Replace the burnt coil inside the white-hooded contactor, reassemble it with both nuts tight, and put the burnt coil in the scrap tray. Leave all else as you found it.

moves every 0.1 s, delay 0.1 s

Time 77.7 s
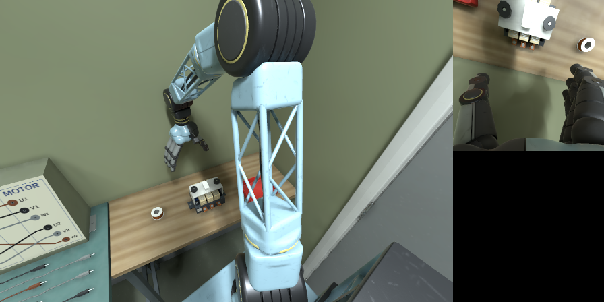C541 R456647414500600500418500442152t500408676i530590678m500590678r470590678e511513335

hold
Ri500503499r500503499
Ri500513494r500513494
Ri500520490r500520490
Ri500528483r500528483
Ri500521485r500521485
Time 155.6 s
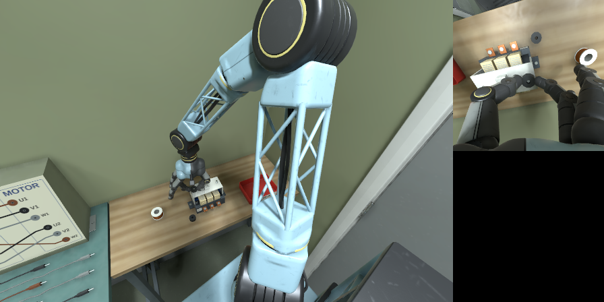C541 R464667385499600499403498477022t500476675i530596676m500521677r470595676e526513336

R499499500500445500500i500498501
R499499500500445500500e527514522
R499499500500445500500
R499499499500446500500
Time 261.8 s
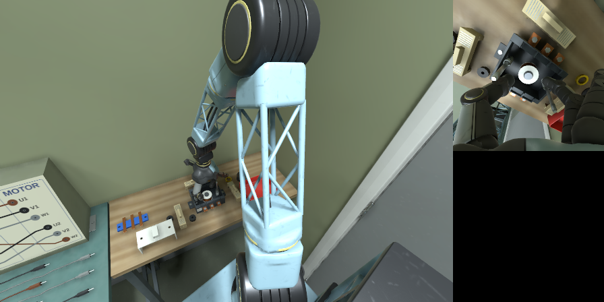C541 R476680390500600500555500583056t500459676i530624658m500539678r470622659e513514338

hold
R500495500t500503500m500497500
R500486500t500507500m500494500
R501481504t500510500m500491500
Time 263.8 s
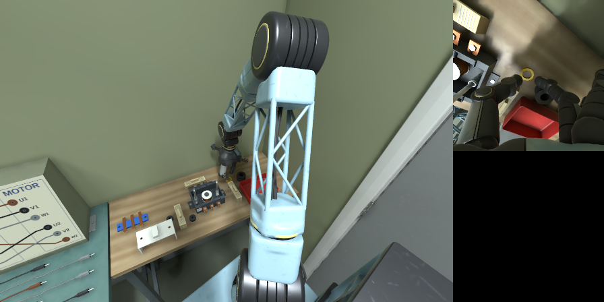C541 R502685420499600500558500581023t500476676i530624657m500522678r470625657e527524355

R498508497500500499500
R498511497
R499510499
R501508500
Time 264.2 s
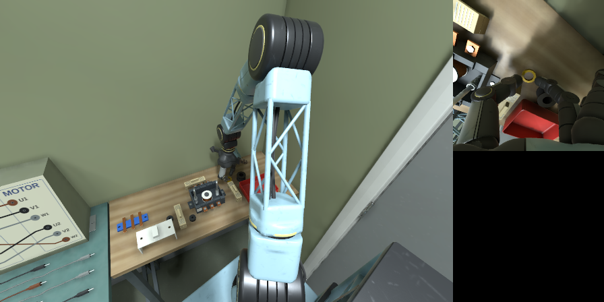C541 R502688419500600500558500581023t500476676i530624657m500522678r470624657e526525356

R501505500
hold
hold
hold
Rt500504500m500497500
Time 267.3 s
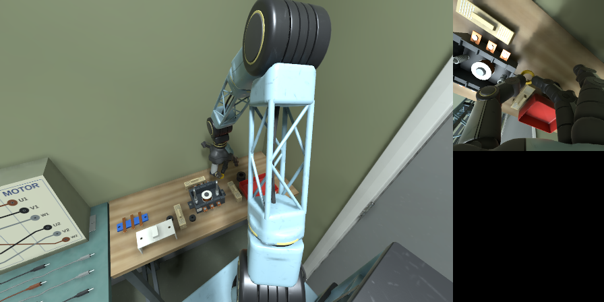C541 R490675412501600500558499581010t500483676i530595676m500516679r470595676e521518345

R471498453e489489476
R480501459e491492480
R488503470e494495488
R495505483
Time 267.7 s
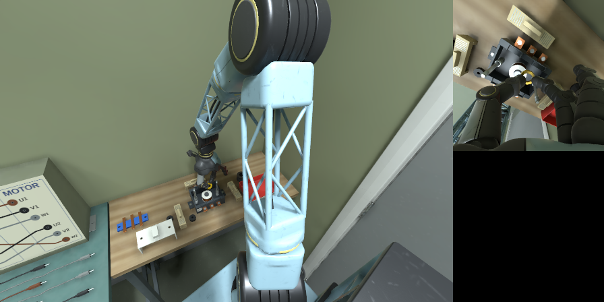C541 R478674395500600501558499581010t500483676i530595676m500516679r470595676e516513335

R498506493
R500506499
R501506501
R501505501
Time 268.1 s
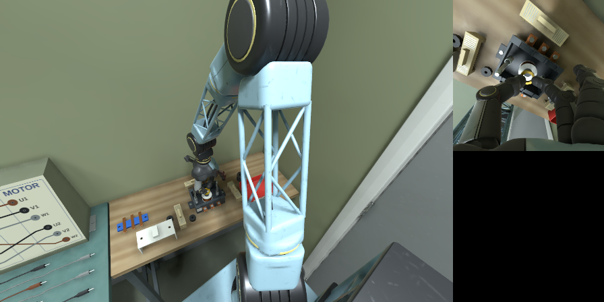C541 R476676391500600501559500581010t500483676i530595676m500516679r470595676e514513335

R500503500
R500501500
R500501500
hold
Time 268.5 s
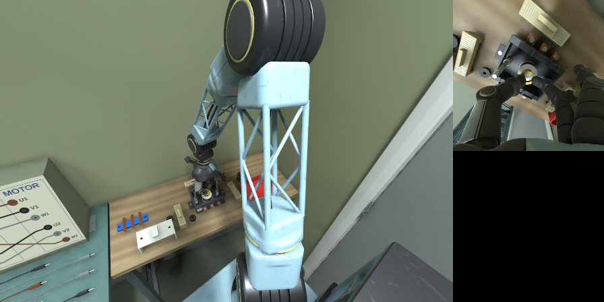C541 R476677391500600500559500581010t500483676i530595676m500516679r470595676e514513336

hold
hold
R500504500
R500508500
R499509500
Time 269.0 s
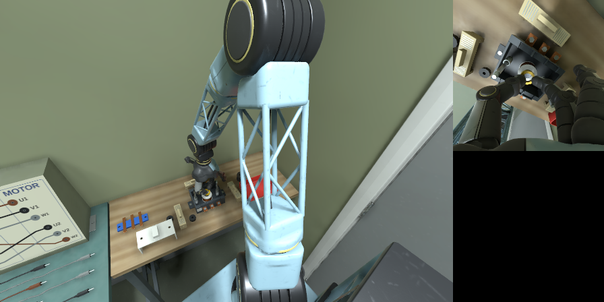C541 R476678391500600500559500581010t500483676i530595676m500516679r470595676e514514337

R499506500
R500505499
R500506500
R500506500
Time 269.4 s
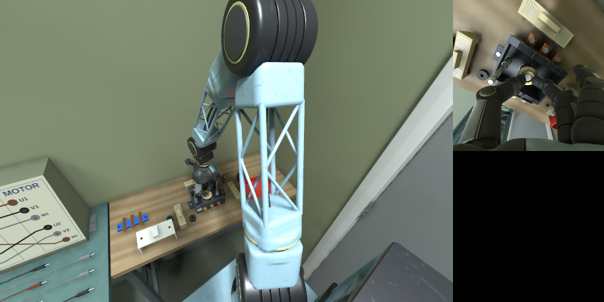C541 R476681391500600500558500581010t500483676i530595676m500516679r470595676e513515339

R500509500
R500511500
R500512500
R500513500
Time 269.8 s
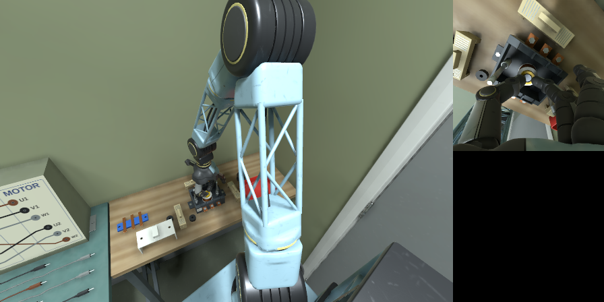C541 R476681391500600501558500581010t500483676i530595676m500516679r470595676e512515340

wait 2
R500509499
R500505499
R500501499
R500498499
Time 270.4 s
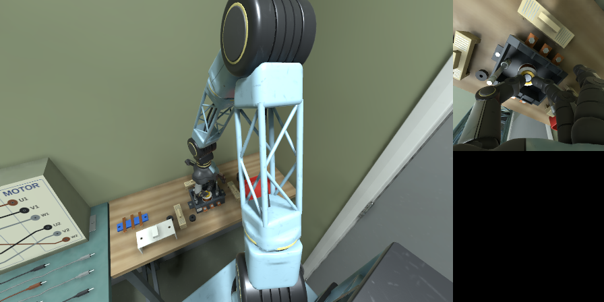C541 R476681391500600501558500581010t500482676i530595676m500516678r470595676e513515339

hold
R500497499
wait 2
Rt500534480i500502499m500450465r500503499
R500498500t500518490i500514493m500470483r500514493
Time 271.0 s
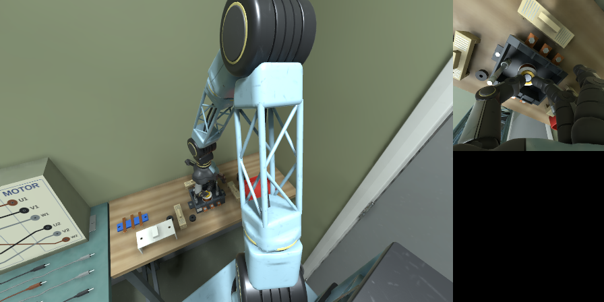C541 R476681391500600501558499581010t500482676i530595676m500516679r470595676e513515339

Rt500499498i500522487m500497496r500521488
Rt500491500i500519488m500508500r500516490
Rt500490501i500516489m500510500r500516489
Ri500511491m500510501r500512490
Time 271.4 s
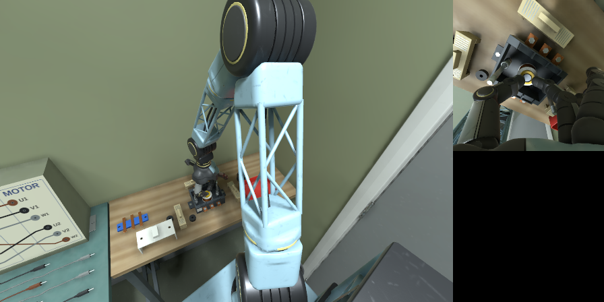C541 R476681391500600501558500581016t500479675i530616664m500518677r470614665e513515339

Rt500496501m500504501r500509493
Rt500499500
Rm500499500
hold
R500499500
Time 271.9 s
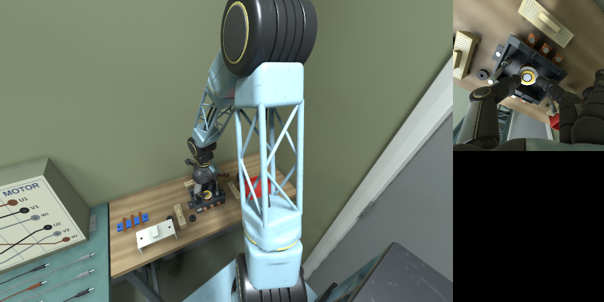C541 R476681391500600500558500581028t500473676i530625657m500525678r470625657e513515339

hold
R500494499
R500485499
R500475500
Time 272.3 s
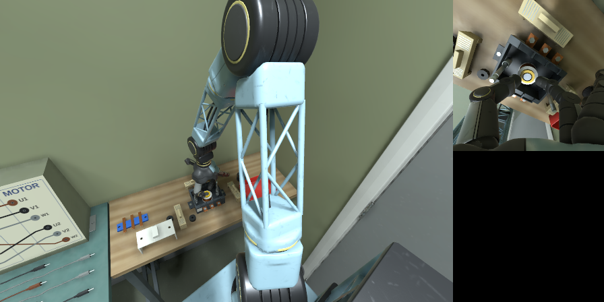C541 R476679390500600500559500581028t500473676i530625657m500524678r470625657e513514338

R500469500
R500469500
R500470500
R496475499500499500500
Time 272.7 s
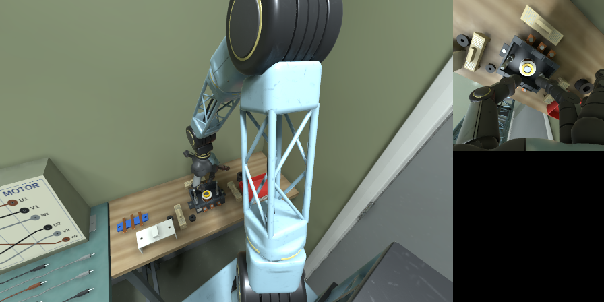C541 R476667391500600501559500581028t500473676i530625657m500524678r470625657e515510328

R489483496500496500500
R477492491499491500500e498499498
R461499486499486500500e494502506
R447505480500481500500e487505513
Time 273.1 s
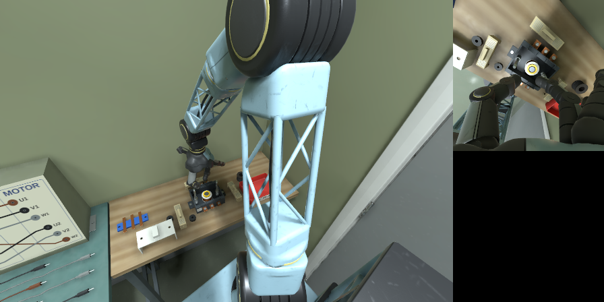C541 R470661388500600500552500586028t500473676i530625657m500524678r470625657e515508322

R438510476500478500500e481508519
R434514474500476500500
R432517474499476500500
R432519474500476500500
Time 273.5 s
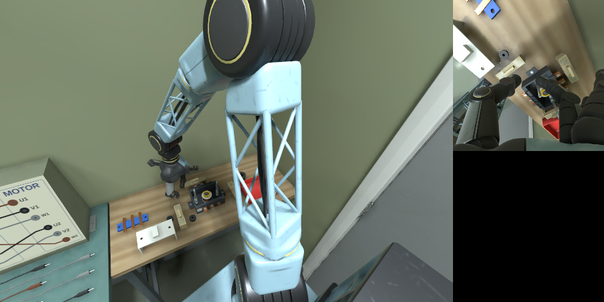C541 R445665379500600500523500597028t500473676i530625657m500524678r470625657e508511329

R432520473500475501500
R433521473500475501500e463522529
R433521474500476501500e460526529
R436521476500477501500
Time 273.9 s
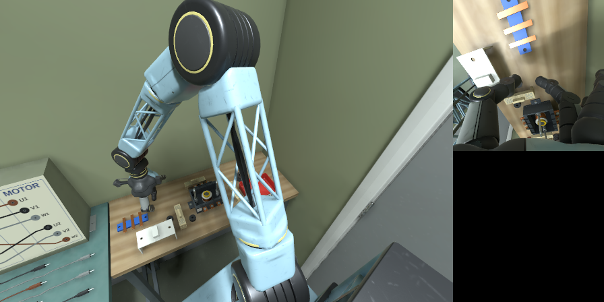C541 R418673369501600500489500599028t500473676i530625657m500524678r470625657e493519340

R441519477500479501500
R453518482500483501500
R468516488500488501500
R483513494500494501500
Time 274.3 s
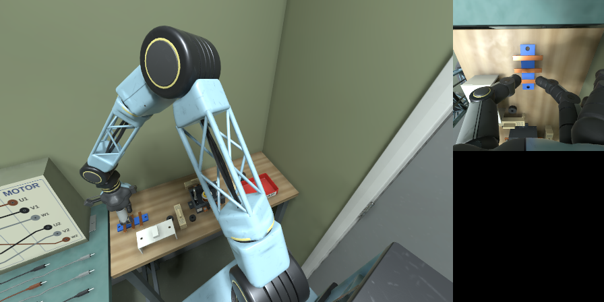C541 R396681361501600500462500593028t500473676i530625657m500524678r470625657e477529349

R494509498500498501500
R499505500
R501502501
hold
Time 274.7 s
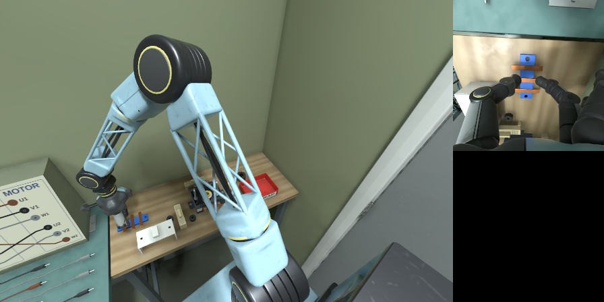C541 R393685360500600500459500591028t500473676i530625657m500524678r470625657e472532351

hold
R500500500
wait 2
R501504498500499500500
R501508496
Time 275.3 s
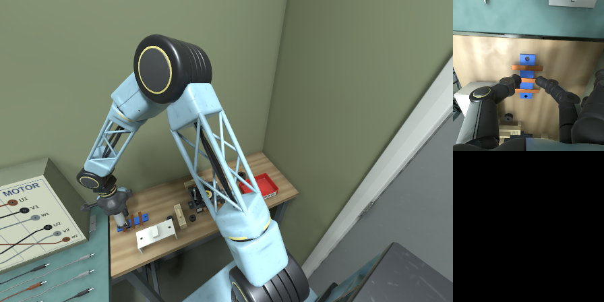C541 R393685360500600500459500591028t500473676i530625657m500524678r470625657e472532351

R501511497
R500510499
R501508501
R500505500
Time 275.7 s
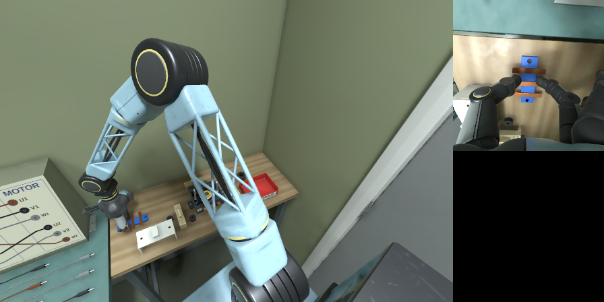C541 R393689359500600500458500591028t500473676i530625657m500524678r470625657e470534351

R500502500
hold
hold
Rt500504500m500496500
R500500500t500505500m500495500
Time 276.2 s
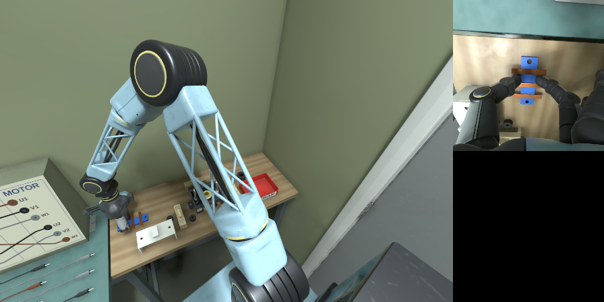C541 R393690359500600500458500591028t500473676i530625657m500524678r470625657e470534352

Rt500505500m500495500
Rt500505500m500495500
Rt500505500m500495500
Rt500505500m500495500
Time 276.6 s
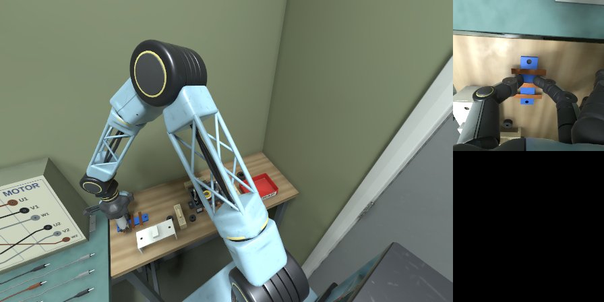C541 R393690359500600500458500591016t500479676i530625657m500518678r470625657e470534352

Rt500505500m500495500
Rt500505500m500499500
Rt500507497i500499501m500489495r500499501
Rt500521490i500495504m500467483r500496503
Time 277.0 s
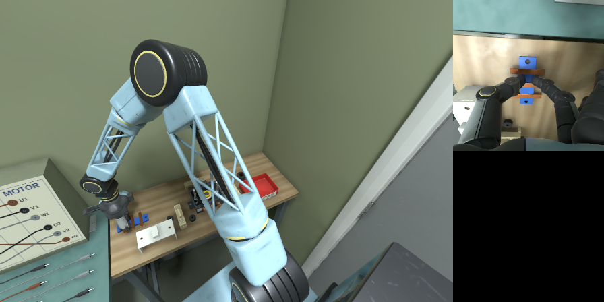C541 R393690359500600500458500591010t500483676i530625657m500517679r470625657e470534352

Rt500533481i500493506m500450466r500493506
Rt500537477i500492506m500445459r500492506
R500502500i500492506r500492506e501502503
R500503500i500492506r500492506e500503503
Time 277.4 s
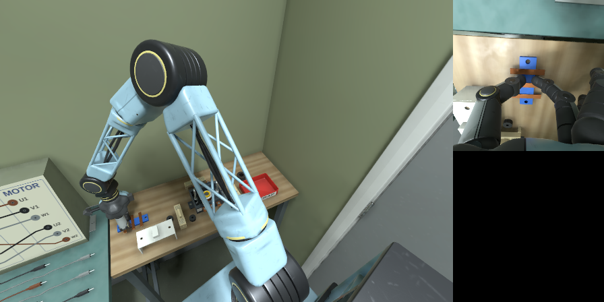C541 R393690359500600500458500591010t500483676i530617663m500516679r470617663e470534352

R500504500i500492505r500492505e498503502
R501506500i500492505r500492505e497503502
Ri500492505r500492505
R501505500i500492504r500492505
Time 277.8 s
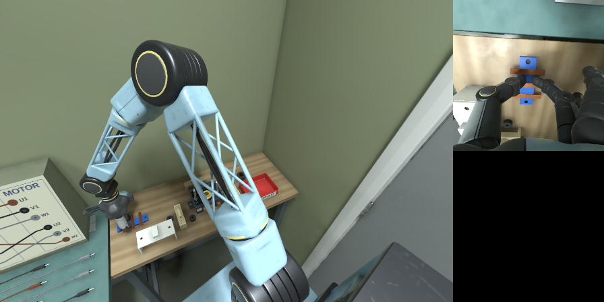C541 R393690360500600500458500591010t500483676i530607669m500516679r470607670e470535352

R501502500i500492504r500492505
R501498500i500493504r500493503
R501492500
R500483500i500495503r500497501
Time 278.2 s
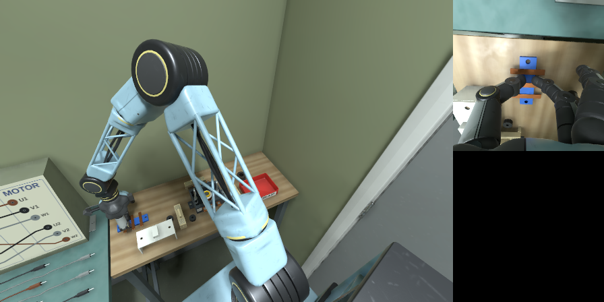C541 R394689359500600500458500591010t500483676i530599674m500516679r470598675e470534352

R503475502r500497501
R509471504
R522469509
R537468515e541477489
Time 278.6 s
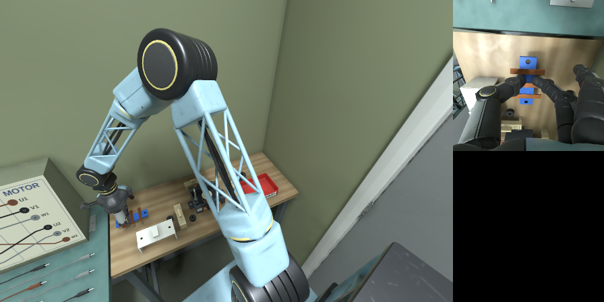C541 R396680360500600500458500591010t500483676i530595676m500516679r470595676e476530349

R548468519500500500500e547475487
R554470522e549476483
R556473522e544476476
R559475523e534476464
